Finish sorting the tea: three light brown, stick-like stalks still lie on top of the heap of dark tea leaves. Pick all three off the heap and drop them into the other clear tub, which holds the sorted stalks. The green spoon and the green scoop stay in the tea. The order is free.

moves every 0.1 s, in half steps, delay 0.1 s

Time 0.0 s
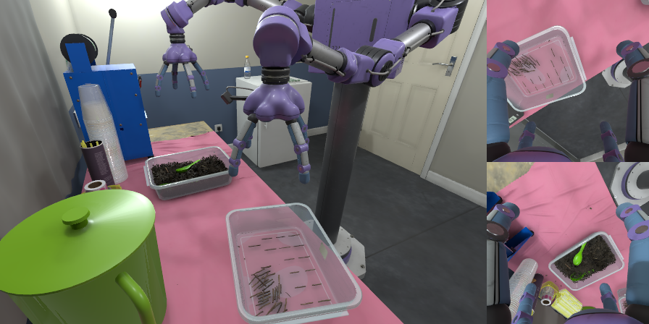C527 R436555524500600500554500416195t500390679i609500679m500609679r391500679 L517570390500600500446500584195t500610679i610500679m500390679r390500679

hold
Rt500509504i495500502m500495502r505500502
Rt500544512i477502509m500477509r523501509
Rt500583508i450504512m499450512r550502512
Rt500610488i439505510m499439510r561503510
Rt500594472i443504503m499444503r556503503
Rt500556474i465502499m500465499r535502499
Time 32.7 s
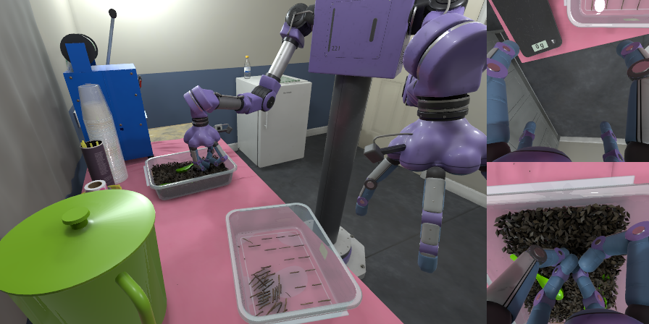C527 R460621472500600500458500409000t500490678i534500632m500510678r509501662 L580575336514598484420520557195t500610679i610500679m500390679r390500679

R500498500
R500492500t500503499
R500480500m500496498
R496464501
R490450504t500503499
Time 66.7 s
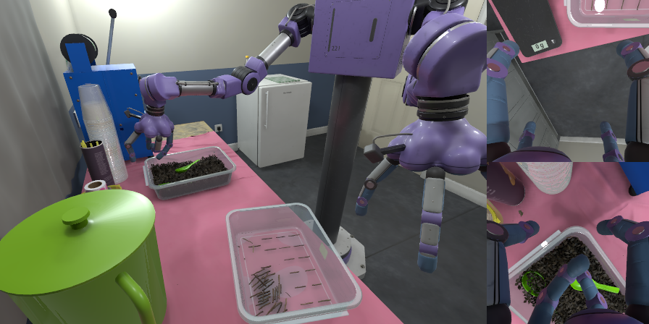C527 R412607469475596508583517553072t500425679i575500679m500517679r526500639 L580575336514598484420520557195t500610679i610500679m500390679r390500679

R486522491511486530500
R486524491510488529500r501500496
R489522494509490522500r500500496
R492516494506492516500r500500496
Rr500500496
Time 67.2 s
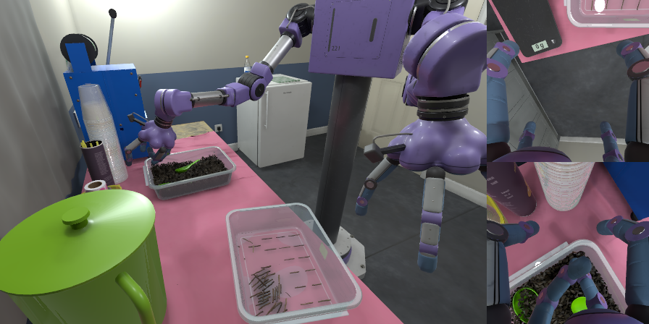C527 R407612467453587513571529564072t500425679i575500679m500517679r527500633 L580575336514598484420520557195t500610679i610500679m500390679r390500679

R500504500501498504500r500500495
Rr500500495
Rr500500495
Rr500500495
Rr500500495
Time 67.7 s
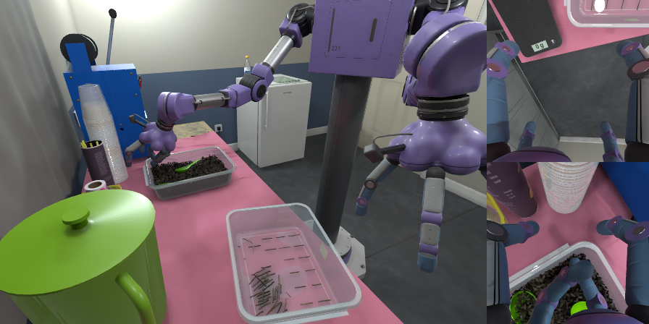C527 R407612467450586513569531565072t500425679i575500679m500517679r527500626 L580575336514598484420520557195t500610679i610500679m500390679r390500679

R500506500r500500495
R500514503r500500495
R498520504r500500495
R497522505r499500496
R497518503r499500496
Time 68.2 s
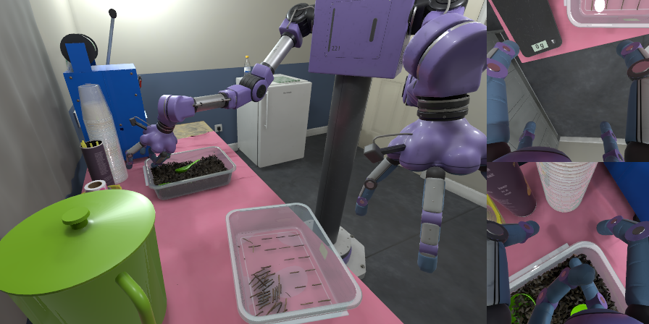C527 R407615467450586513569531565072t500425679i575500679m500517679r527500618 L580575336514598484420520557195t500610679i610500679m500390679r390500679

R500514503r499500496
R500512503
R501514504
R501514504
R503512506
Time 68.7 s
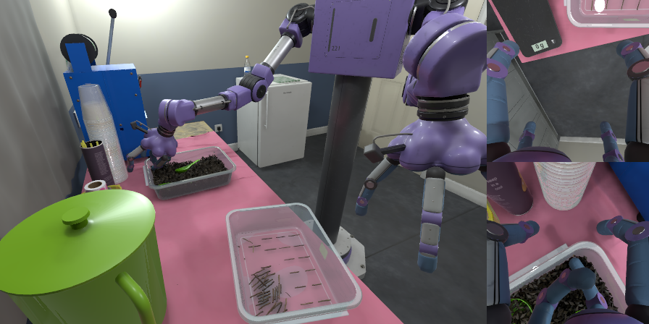C527 R407619468450586513569531565072t500425679i575500679m500517678r526500614 L580575336514598484420520557195t500610679i610500679m500390679r390500679

R501508504
R501504501
hold
hold
hold
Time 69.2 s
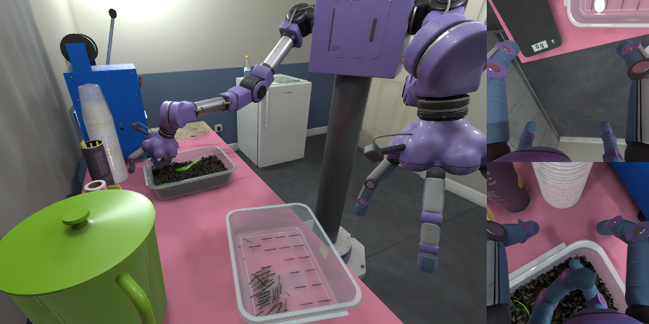C527 R407620469450586513569531565072t500425679i575500679m500517678r526500614 L580575336514598484420520557195t500610679i610500679m500390679r390500679

hold
R501504501
R501506504
R501508504
R501508504
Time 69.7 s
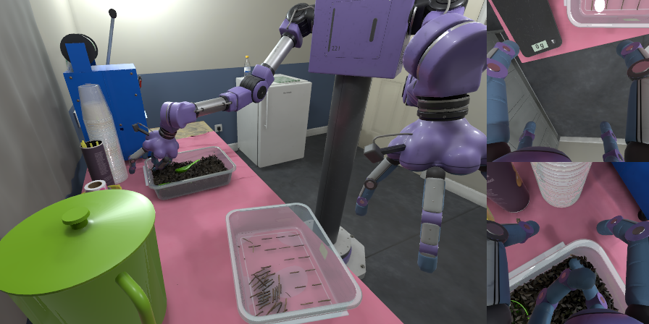C527 R407621469450586513569531565072t500425679i575500679m500516678r526500614 L580575336514598484420520557195t500610679i610500679m500390679r390500679

R501508504
R500508506m500501501
R500508506
R501508504
hold
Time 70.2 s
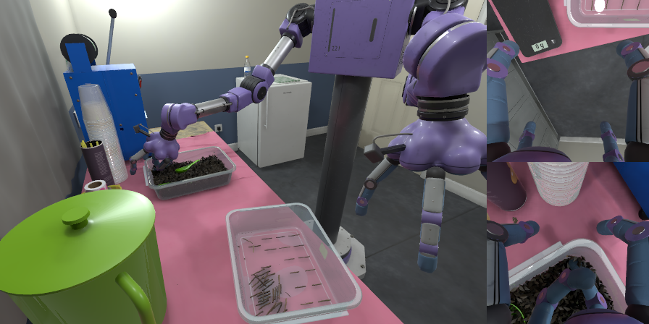C527 R408623470450586513569531565071t500425679i575500679m500516678r526500614 L580575336514598484420520557195t500610679i610500679m500390679r390500679

hold
hold
R500500497
R497500494
R497500494
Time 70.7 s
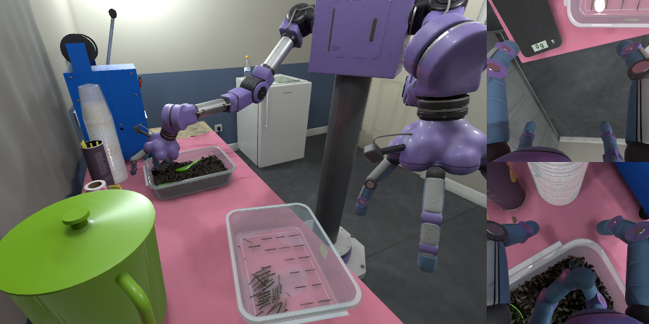C527 R408623470450586513569531565071t500425679i575500679m500516678r526500614 L580575336514598484420520557195t500610679i610500679m500390679r390500679

R496500496
hold
R496500498
hold
Rm499501500
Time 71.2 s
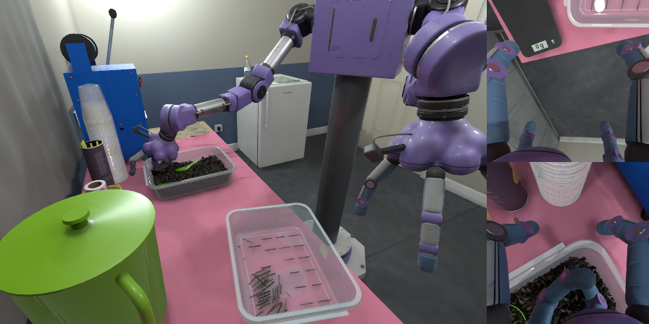C527 R407623469450586513570531565072t500425679i575500679m500517679r526500614 L580575336514598484420520557195t500610679i610500679m500390679r390500679

hold
hold
R499500499
R499498499
R499494499m500499501
